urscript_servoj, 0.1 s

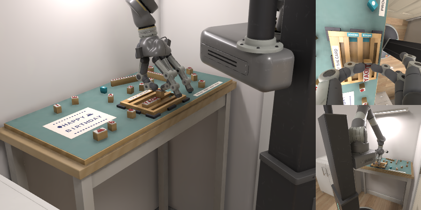R joints -49 46 -29 118 21 47 136, 419 152 929, -23 -10 -97, -87 -43 25, 15, tips 0 -21 158, 30 96 176, 0 17 160, -30 95 176. Torso joints 902. Base. Camera -675 661 1387, 84 -38 -39, -42 -91 -1
servoj([-0.8493, 0.8065, -0.5116, 2.0622, 0.3705, 0.8133, 2.3823])
rq_move(231)
set_thumb([0.000, -0.021, 0.158])
set_index([0.030, 0.096, 0.176])
set_middle([0.000, 0.017, 0.160])
set_ring([-0.030, 0.095, 0.176])
set_torso([0.902])
set_base([0.000, 0.000, 0.0000])

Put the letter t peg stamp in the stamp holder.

servoj([-0.8460, 0.8378, -0.5061, 2.0384, 0.3651, 0.8307, 2.3846])
rq_move(254)
set_thumb([0.000, -0.017, 0.156])
set_index([0.030, 0.095, 0.176])
set_middle([0.000, 0.009, 0.157])
set_base([0.000, 0.000, 0.0002])
